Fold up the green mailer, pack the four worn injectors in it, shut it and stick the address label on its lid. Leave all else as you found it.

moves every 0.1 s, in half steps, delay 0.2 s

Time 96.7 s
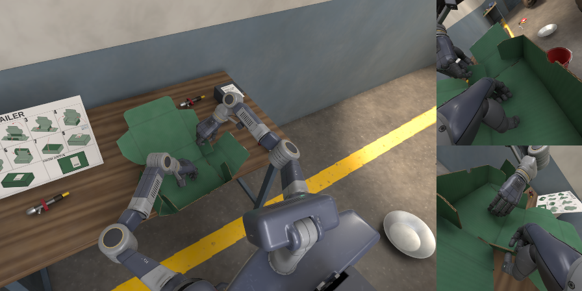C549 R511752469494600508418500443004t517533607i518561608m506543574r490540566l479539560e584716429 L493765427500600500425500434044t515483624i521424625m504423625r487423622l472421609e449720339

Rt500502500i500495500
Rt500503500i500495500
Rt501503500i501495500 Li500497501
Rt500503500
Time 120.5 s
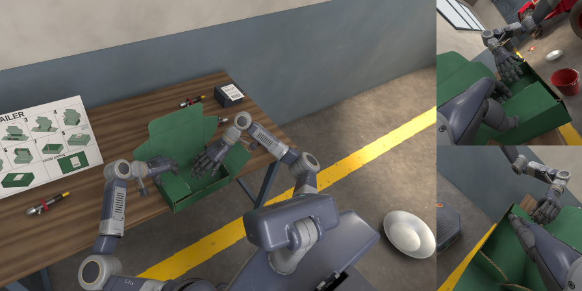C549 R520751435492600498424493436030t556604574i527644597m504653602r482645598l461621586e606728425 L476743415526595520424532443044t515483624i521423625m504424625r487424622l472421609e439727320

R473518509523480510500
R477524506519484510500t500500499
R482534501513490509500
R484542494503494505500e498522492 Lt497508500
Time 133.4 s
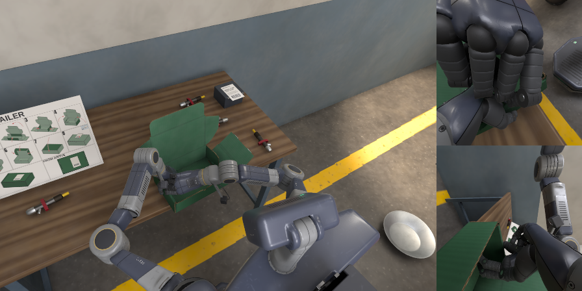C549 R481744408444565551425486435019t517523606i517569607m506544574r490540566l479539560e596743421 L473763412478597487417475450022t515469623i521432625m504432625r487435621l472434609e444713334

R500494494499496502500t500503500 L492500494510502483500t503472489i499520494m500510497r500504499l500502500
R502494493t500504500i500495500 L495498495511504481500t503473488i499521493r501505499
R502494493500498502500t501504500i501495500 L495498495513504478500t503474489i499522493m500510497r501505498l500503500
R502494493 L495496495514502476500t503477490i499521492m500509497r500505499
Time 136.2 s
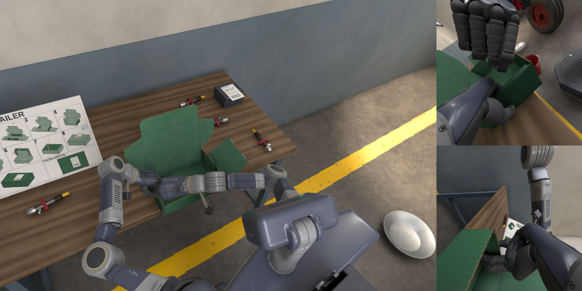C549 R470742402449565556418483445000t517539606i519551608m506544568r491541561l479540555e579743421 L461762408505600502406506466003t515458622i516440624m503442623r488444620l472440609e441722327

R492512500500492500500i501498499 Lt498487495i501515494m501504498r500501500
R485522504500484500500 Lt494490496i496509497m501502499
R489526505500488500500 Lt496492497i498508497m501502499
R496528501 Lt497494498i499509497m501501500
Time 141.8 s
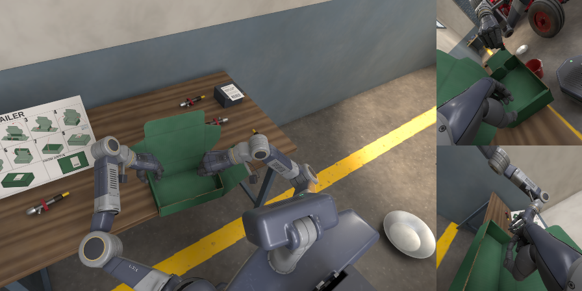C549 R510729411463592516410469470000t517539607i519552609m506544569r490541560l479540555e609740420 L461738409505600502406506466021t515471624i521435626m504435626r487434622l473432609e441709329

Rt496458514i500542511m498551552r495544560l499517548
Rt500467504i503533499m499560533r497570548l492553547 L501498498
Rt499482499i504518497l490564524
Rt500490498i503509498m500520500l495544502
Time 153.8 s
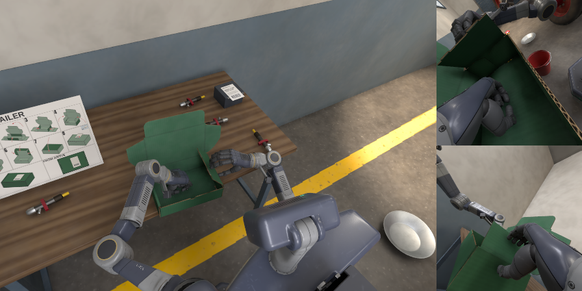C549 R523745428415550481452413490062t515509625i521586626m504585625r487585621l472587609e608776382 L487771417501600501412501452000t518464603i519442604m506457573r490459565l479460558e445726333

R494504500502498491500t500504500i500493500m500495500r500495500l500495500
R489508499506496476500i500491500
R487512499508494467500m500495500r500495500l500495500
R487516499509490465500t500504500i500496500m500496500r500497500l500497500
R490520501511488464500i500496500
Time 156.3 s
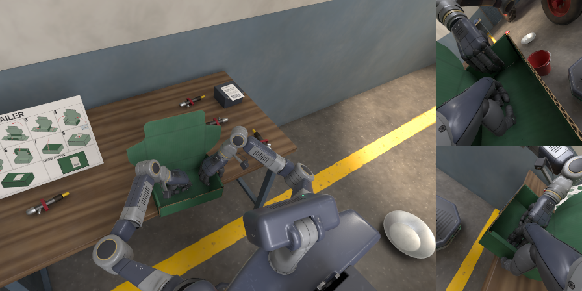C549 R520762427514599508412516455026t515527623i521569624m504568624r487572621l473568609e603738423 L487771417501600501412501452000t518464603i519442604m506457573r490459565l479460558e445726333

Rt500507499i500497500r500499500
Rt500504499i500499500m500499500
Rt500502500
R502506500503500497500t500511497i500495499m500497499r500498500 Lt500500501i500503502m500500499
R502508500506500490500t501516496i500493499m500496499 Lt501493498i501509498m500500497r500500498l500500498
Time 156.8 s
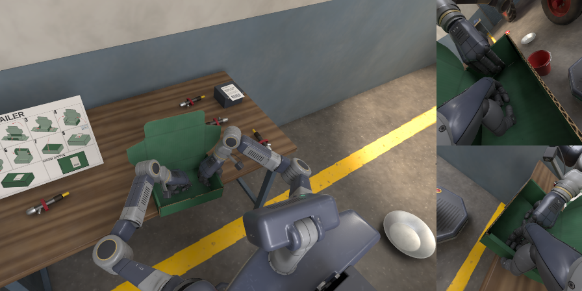C549 R520762427519598510413521455027t516526624i521568625m504568625r487571621l472566609e601736424 L487771417501600501412501452000t518464603i519442604m506457573r490459565l479460558e445726333

R504510501503500489500t501518495i500492499m500495499r500498500l500499500 L497500497t502486494i502515494r500500497
R507510502i500492498m500494499r500498500 L497472497t503484492i503515493m500500497l501499498
R511510503500500500500t501520494i500491498r500498500 L501434496504500501500t502486493i502513494m500500497r500500497l501499498
R514510505499498502500t501521493r500497499 L508410490511502501500t502485492i502514493m500500497r500500497l501499498e482458488
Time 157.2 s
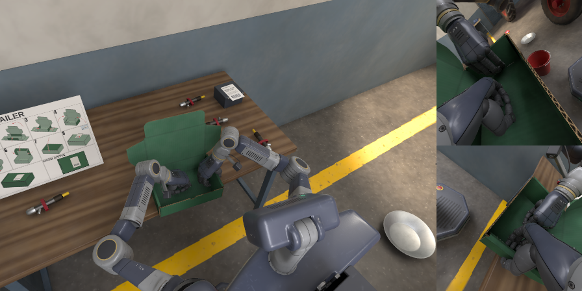C549 R520762427523596512415527455026t516527624i521568625m504568624r487569621l472566609e599734425 L486770417500600500412500452000t518460603i520448603m507457570r490459563l478460557e445725333

R514508505496498507500t501522493i500491498m500494499 L510420483517502504500t499502503i499499504m500500505r500501504l500501504e479470476
R511508503493498512500i500490498m500493499r500498500 L513446478528504505500t499498502i499500502e475492459
R511506503490498517500t501521493i500488497 L514466476534506504500t499499501i499499502e475510451
R509506502491498515500 L510480481523506502500t501491496i501507496m500499500r500499500l501500500e485514467
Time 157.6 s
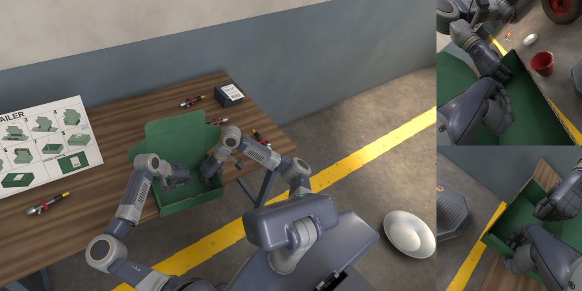C549 R522762428518598510414521454024t516529623i521568625m504569625r487566621l472565609e603737423 L488753415498599511412503453000t518460605i520449607m507457571r490460563l479460557e440719327

Rt502521493i500485496m501491497r500497499 Lt501495497i501505497m500500497r500500497l501500497
Rt502522492i499483496m501489497r501496499l500499500 Lt501498499i501503499r500500497
Rt502523491i499482495m501489496 Lm500500497r500500497
Rt502524491i499482495m500489496l500498500 Lt501499499i501502499m500500497r500500497l500500498
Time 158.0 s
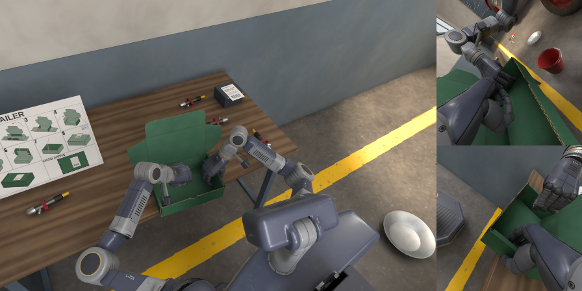C549 R522762428510599506413512453022t516532623i521568625m504568625r487565621l472565609e605740421 L489750412497597525410508457000t517459606i519449607m507457572r490460564l479461558e438721322

R500498498t502525490m500490496r500497499 Lr500499498
Rt502525490i500484495m500491497l500498500 L500498498l500499498
Rt503524490i500482494m500491497l500498500 L500498498i500501499l500499499
Ri499482494m500490497r500499500l500498500
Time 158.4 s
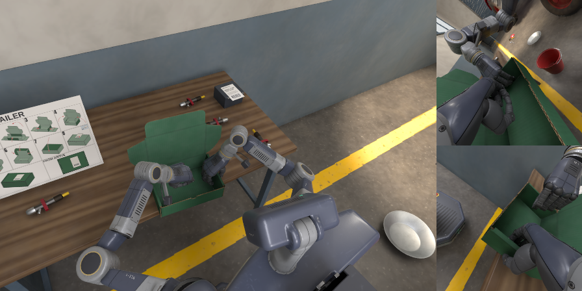C549 R522762428511599506413512452011t515538621i521564625m504563624r488562620l472563609e605740422 L489750413497597524410508457000t518460606i520449608m507457568r490460561l479461555e438721322

R501498498t503520491i499481493m501490497l500497500
R504500499499500504500t503522490i499480492m501490496r500499500 L502496493506500500500
R506504499494498510500t503524489i499480492m501489496r500499500l500497500 L505488486515502502500
R506502499492498517500t503525488i498480492r500499500 L510482481524504504500
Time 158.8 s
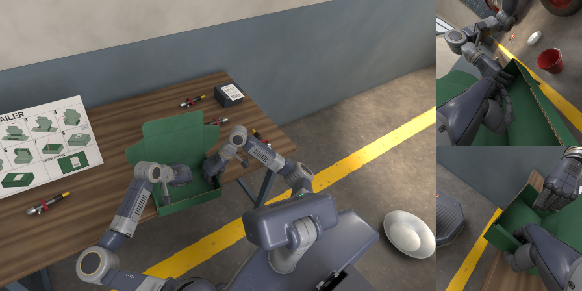C549 R522762428510599506413511452004t516541621i521561625m504560624r488561620l472560609e605741421 L489750412497597525410508457000t518460606i520448607m507457568r490459560l479460555e438721321

R508500500489498519500 L513478478530504505500
R506500500490498517500 L514474476534506506500
Rt503523489i498478491m500488495r500498500 L514472476534506506500e493524456
R500500498499500502500 L511474481532506504500e496524462
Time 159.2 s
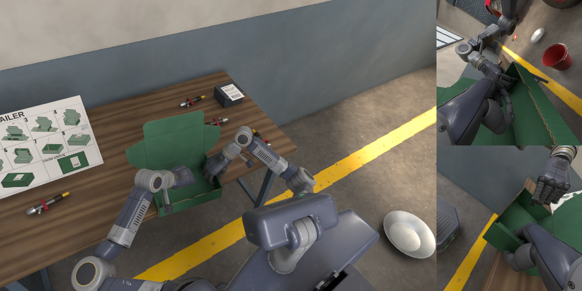C549 R523762428497600499413497451003t516542621i521561625m505560625r488560620l472558609e608746417 L491745409495590544409513462000t518460606i520448607m507457568r490459560l479460555e436725313

R500500498i499477490m500487494l501497499 L510480483528506503500e497520466
L507486488519504503500e501518479
Rm501488494r500498499 Le503512495
hold
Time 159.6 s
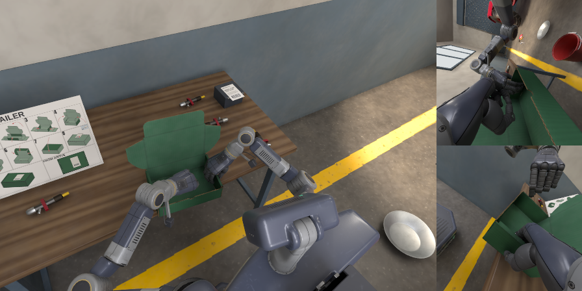C549 R523762428495600497413494451003t515542621i516560625m503559625r488559620l472557609e609747417 L494740406495577563406518470000t518460606i520448607m507457568r490459560l479460555e435730305

Ri504478490l499500500
hold
hold
hold
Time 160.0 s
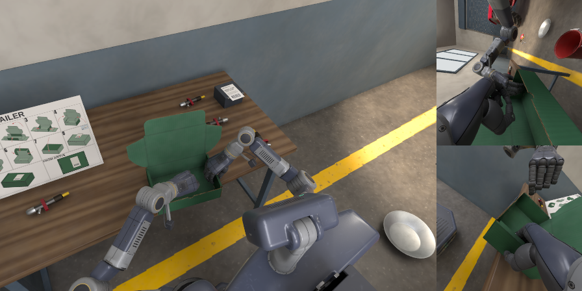C549 R523762428495600497413494451003t515542621i517560625m503559625r488558620l472556609e608747417 L494739406494576564406518470000t518460606i520448607m507457568r490459560l479460555e435730305

L503498497
hold
Rt502523489r500499500l501500500
L501500498
hold
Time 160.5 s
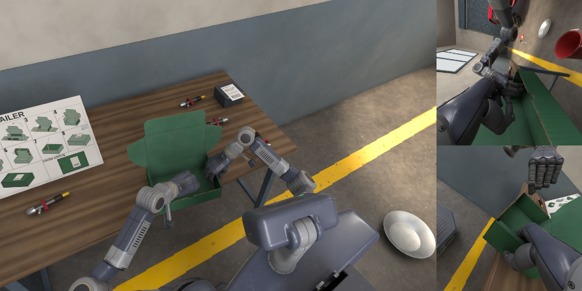C549 R523762428495600497413494451003t516542621i519560625m504559625r488558620l472556609e608747417 L494739406494576564406518470000t518460606i520448607m507457568r490459560l479460555e435730305

R498500500 L498500500
R483500513500496500500 L486500510500496500500
R466502529500492500500 L474500521500492500500
R453502541500488500500 L464498530500488500500
R446502547502486500500t501522490e440460530 L458498536500486500500e499490511
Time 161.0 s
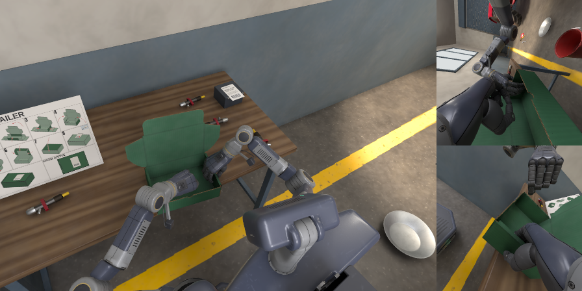C549 R519762432495600497415494448003t516541621i519560625m504558625r488558620l473556609e604744419 L491739408493576564407518467000t518460606i520448607m507457568r490459560l479460555e435730306

R442502548502488500500e435456527 L456500536500486500500e499488511
R444502547500488502500 L457500534500488500500e501492512
R449502544500488502500 L462498530502488500500e501494510
R460502535502490500500 L472498526502490500500e501494510
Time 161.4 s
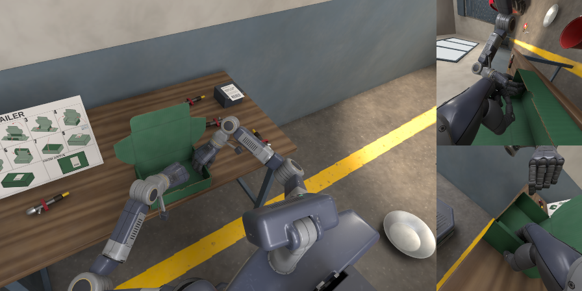C549 R507762442495600496420494440003t516541622i519560625m504558625r488558620l473556609e590735425 L481739416486577563411518458000t518460606i520448607m507457568r490459560l479460555e435728309

R476502519 L485498512e502498508
L495498503500498502500e501500504
R500502500500500502500
hold
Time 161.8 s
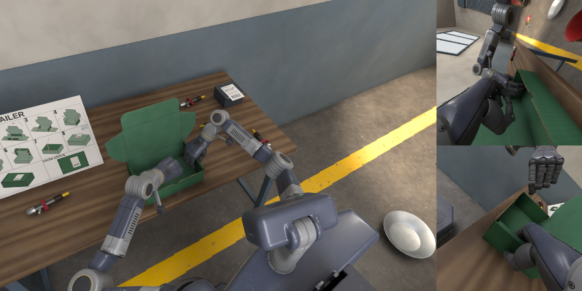C549 R501762447496600497423495436003t516541622i519560625m504558625r488558620l473556609e582731426 L477739420483576562413519454000t518460606i520448607m507457568r490459560l479460555e435727310

Rt500522490m501488493r500498500
Rt499519492i501481492m501489494r500499500 L504500501
Rt498512496i502484494m501491495 L523502510502502501500
Rt498509497i502487495m501492496 L545506523507502504500
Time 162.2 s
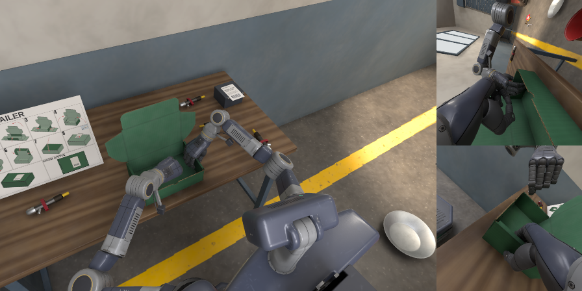C549 R501762447495600496423494436003t516541622i519560625m504558625r488557620l473556609e582731426 L477739420483576562413518454000t518460606i520448607m507457568r490459560l479460555e435727310

Rt498507498i501489496m500493496 L565510537512502507500
Rt498506498i499492497m500495497r500500501 L577510544513504509500e520500555
Rt498506498 L578514548512504507500e526498561
Rt499506498i499493498m500496498 L575518549512502507500
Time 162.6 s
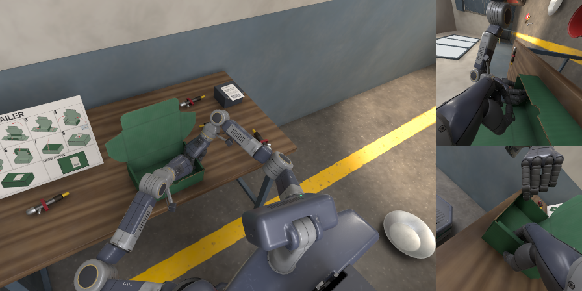C549 R501762447495600497423494436005t515539623i522559625m504557624r488557620l473556609e582731426 L490741428481571568411517457000t518460606i520448607m507457568r490459560l479460555e439727320

Rt499505498i500494498r500499500 L562520542510500506500t500499499
L546516534507500502500
Rt499504499m501497499 L525510518504500501500
hold
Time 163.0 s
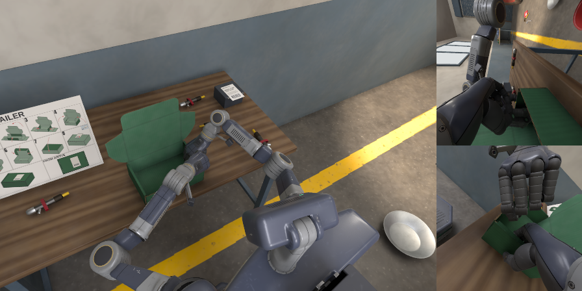C549 R501762447495600497423494436005t515538623i521559625m504558624r488557621l473556609e582731426 L504745438479565573410517459000t517460606i520448607m507457568r490459560l479460555e445729331

Ri500495498
Rt499506498i499494498m500496498
Lt500498499
hold
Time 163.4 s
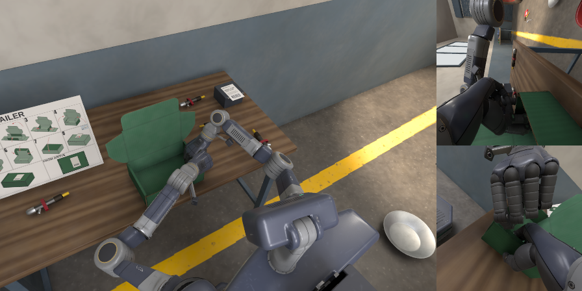C549 R501762447495600497423494436005t515538623i521559625m504557624r488557621l473556609e582731426 L505745439479564573410517459000t517460606i520448607m507457568r490459560l479460555e446730332

L500504500
L500514502500498500500
L502522501
L502526500
L500520498
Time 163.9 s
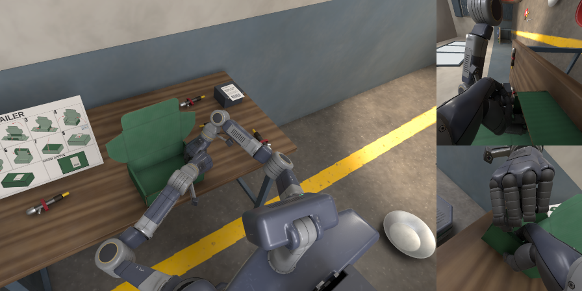C549 R501762447495600497423494436005t515538623i521559625m504557624r488557621l473556609e582731426 L505748440478565573411517459000t517460606i520449607m507457568r490459560l479460555e447732332

L501518498
Rt501506499
Rm500496499
hold
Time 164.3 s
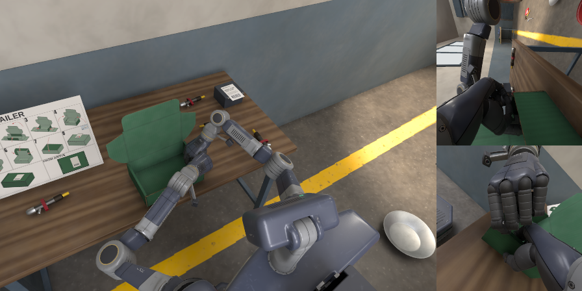C549 R501762447495600497423494436005t515538623i521559625m504557624r488557621l473556609e582731426 L505749440478564574411518459000t517460605i520449606m507457568r490459560l479460555e447733331

Rt500507498i500493498
Rt500503499i500497499m500498499 L501518498
Rt500500499i500501500m500500499 L501522498
Rt500499500i500502500m500502500r500502500l500502500 L501524498
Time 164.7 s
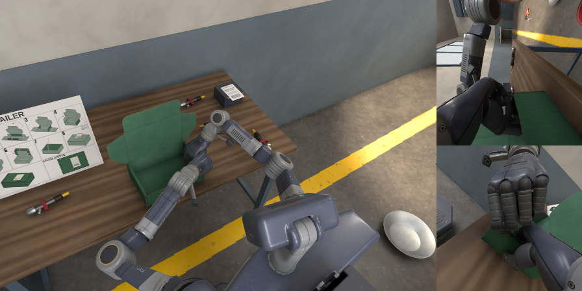C549 R501762447495600497423494436005t515537624i521559625m504557625r488557621l473556609e582731426 L505749440478564574411518459000t517460605i520449606m507457568r490459560l479460555e447733331

Rt500497500i500503500m500503500r500503500l500503500 L501528498
Rt500496500i500504500m500504500r500505500l500505500 L501528498
Rt500496500m500504500r500504500l500504500
Rt500496500m500504500r500506500l500508500
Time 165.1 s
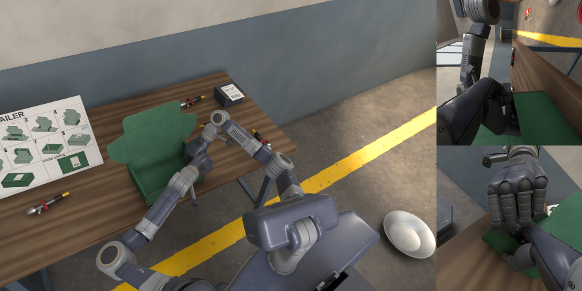C549 R501762447495600497423494436012t515535623i521562625m504560625r488559621l473559609e582731426 L505749440479563574411518459000t517460605i520448606m507457568r490459560l479460555e447733331

Rt500496501l500507500
Ri500501501m500502501
hold
Rt500499500i500501500
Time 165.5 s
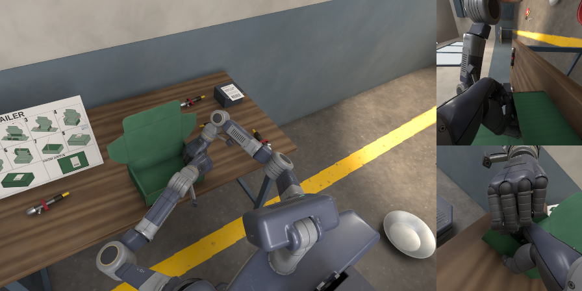C549 R501762447495600497423494436020t515529624i521565625m504564625r488565621l473567609e582731426 L505749440479563574411518459000t517460605i520448606m507457568r490459560l479460555e447733331

R502500501m500501500
hold
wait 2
L501502498e497488503
L496476493494498500500
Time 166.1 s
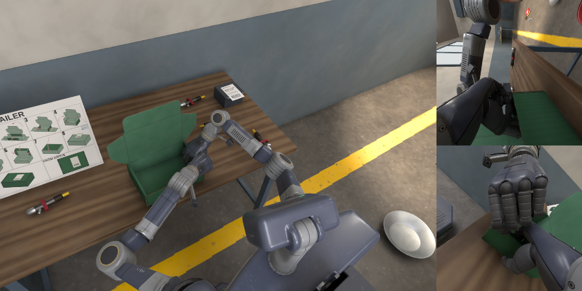C549 R502762447495600497423494436022t514529624i521565625m504566625r488565621l473568609e582731426 L505749440479563574411518459000t517460605i520448606m507457568r490459560l479460555e447733331

L476456479492492494500
R501492496 L455446462488486485500
R501466496 L444454450485484481500
R501438496 L439464448484484479500e472484454
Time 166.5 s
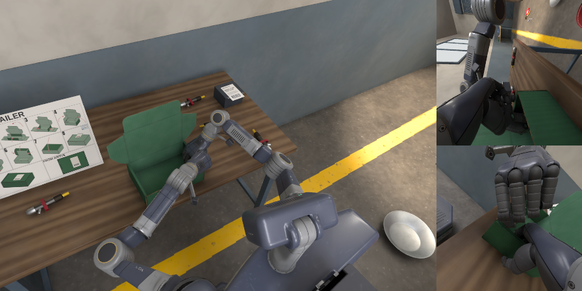C549 R502763448495600496423494436022t514529624i521565625m504566625r488565621l473568609e582731426 L501744437478569569413519454000t517460606i520448607m507457568r490459560l479460555e443728329

R500414498 L438468450482484478500e473484453
R500402498 L438470452482484478500e479488458
R501410498 L438470452482482478500e481490457
R501430498 L438470450482482480500e483486459
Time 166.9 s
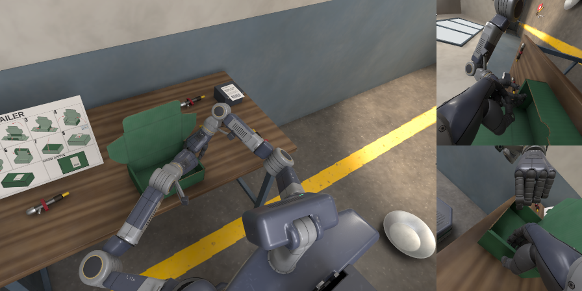C549 R501747448495600497423494436022t514529624i521565625m504566625r488565621l473568609e580722428 L487736426483580557423525441000t517460606i520448607m507457568r490459560l479460555e438725318

R501460498 L440470451482484480500e486486462
R501488498 L440472453482484480500e486484462
L448476460483486482500
L460480467486488485500
